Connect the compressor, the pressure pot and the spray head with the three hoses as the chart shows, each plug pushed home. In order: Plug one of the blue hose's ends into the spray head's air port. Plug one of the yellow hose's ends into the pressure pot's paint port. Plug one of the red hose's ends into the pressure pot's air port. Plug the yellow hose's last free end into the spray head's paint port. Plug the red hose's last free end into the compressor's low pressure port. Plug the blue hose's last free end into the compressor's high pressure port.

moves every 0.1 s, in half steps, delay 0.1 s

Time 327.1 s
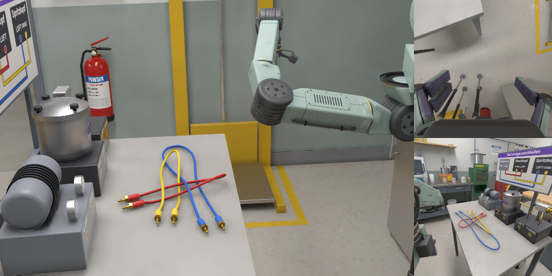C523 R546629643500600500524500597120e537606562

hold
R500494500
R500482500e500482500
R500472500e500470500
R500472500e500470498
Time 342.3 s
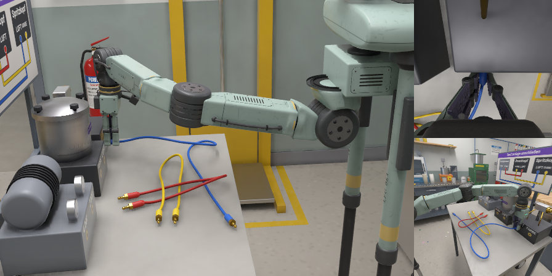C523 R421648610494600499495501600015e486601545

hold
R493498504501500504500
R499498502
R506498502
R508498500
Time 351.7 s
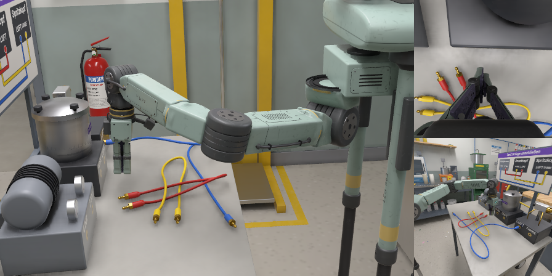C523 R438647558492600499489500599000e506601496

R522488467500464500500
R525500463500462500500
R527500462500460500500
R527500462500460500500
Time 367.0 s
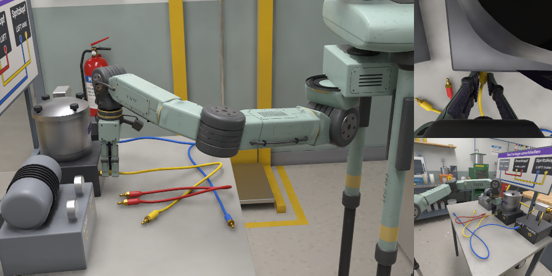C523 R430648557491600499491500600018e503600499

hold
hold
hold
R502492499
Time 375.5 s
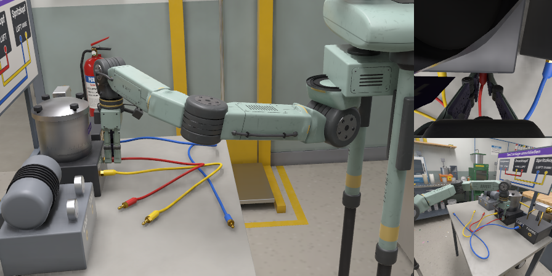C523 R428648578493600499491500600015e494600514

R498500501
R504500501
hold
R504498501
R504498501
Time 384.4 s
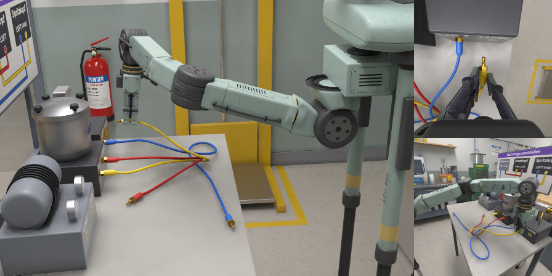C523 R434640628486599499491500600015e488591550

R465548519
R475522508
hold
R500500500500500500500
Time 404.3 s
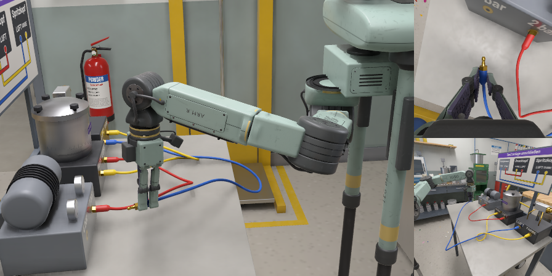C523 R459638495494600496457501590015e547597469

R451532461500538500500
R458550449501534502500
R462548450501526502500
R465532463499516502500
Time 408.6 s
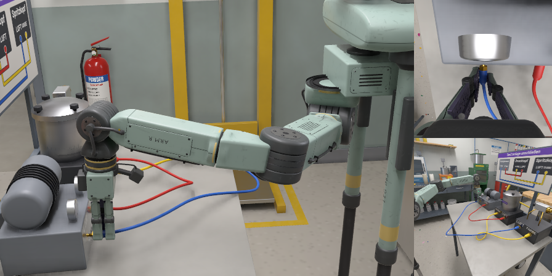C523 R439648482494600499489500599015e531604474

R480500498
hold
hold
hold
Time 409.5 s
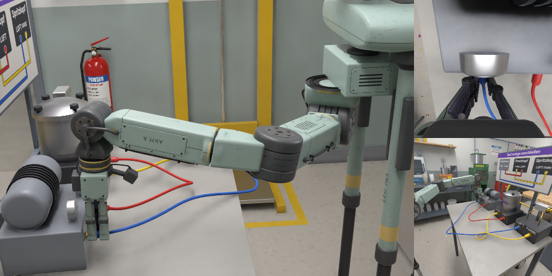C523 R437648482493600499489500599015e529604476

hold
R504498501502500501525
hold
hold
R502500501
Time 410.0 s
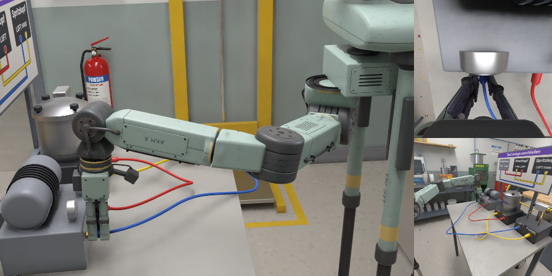C523 R437648482493600499488500599019e530604475

hold
hold
hold
hold
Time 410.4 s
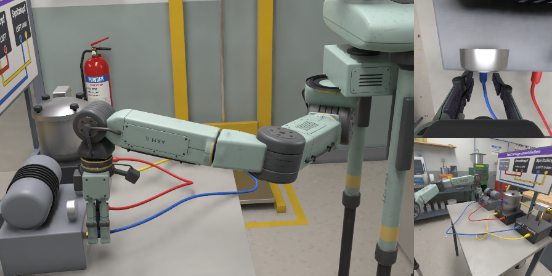C523 R437648482493600500489500599040e530604475

R502488501
R506468500
R516444500
R529428502
R542424506
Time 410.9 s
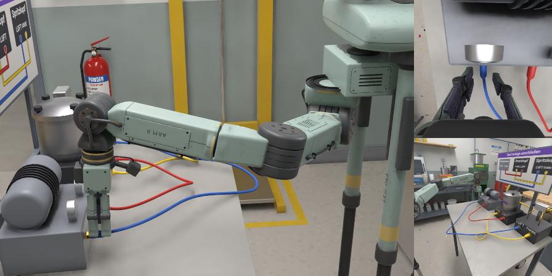C523 R439642482493600500489500599040e531601475

R557430506
R565436506
R567438504
R559448506
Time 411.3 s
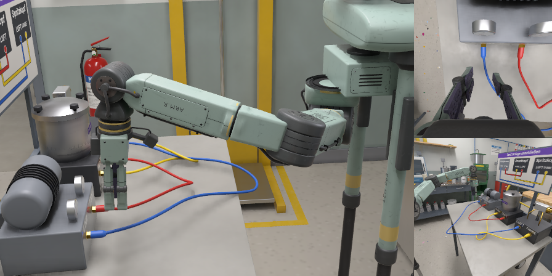C523 R450627484492600499489500599040e540594473

R546460505501502498500
R529474502
R512488501501500498500
hold
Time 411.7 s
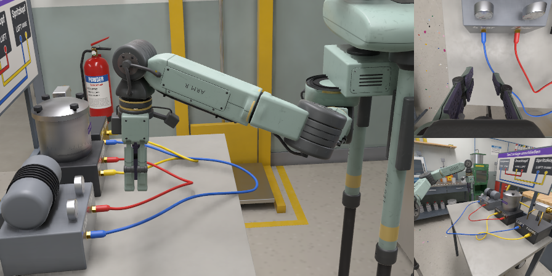C523 R459618484492600499489500599040e547590471

hold
hold
hold
hold
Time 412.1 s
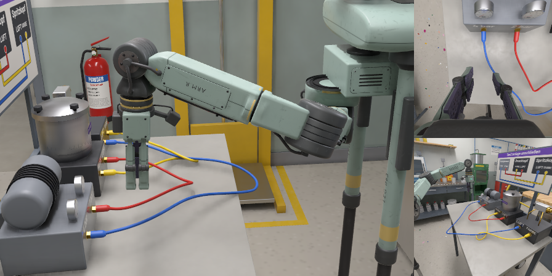C523 R460618485493600499489500599040e547589471

hold
hold
hold
hold
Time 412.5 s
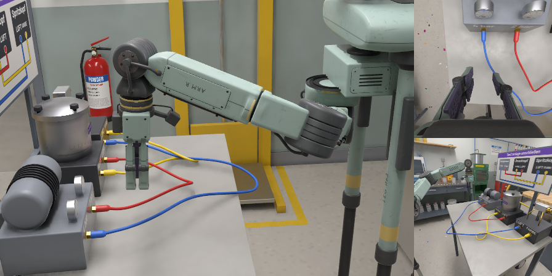C523 R460618485493600499489500599040e547590471

done
